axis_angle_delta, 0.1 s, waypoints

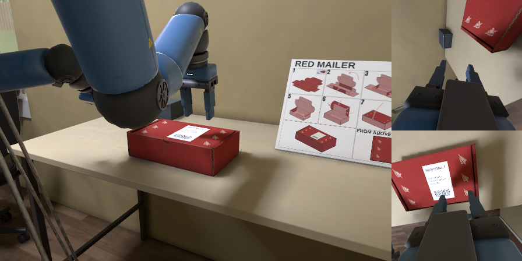R 484 55 148, 17 7 -98, 34 -94 -1, 53. L 357 266 172, 71 52 -48, -47 -17 -87, 50. Base. Camera 20 -483 325, 61 73 -30, 76 -64 0

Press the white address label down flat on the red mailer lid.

right position: 2.5 -5.4 2.3; rotation: 0.32 -0.95 0.00 8.1; gripper: 9.4
left position: 0.1 0.1 0.0; rotation: 0.61 -0.78 0.17 0.4
base: 0.0 0.0 0.0
